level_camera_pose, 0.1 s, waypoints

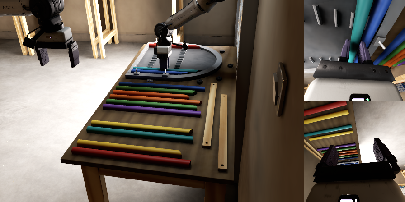R -310 371 910, 0 100 0, -97 0 24, 94. L 26 627 1407, -4 99 -15, -23 -15 -96, 24. Base. Camera 669, -3 50 86, 100 6 0
R423593478500600500403500524094 L506657602496599485477485404024 B500500500

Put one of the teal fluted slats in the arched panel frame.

L505649599497599485477485404030
